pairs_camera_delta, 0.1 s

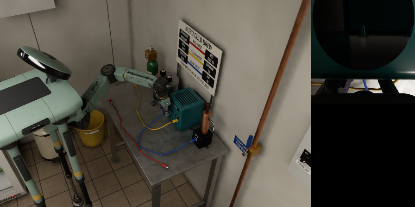R 67 55 1804, 16 67 72, 47 59 -66, 17. Base. Camera 1328, 0 -74 -67

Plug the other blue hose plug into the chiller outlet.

position x=+3 y=-1 z=+2 rotation rx=+0.5 ry=+1.1 rz=-1.2 grip=-9 | base forward=+0 left=+0 turn_left=+0.0
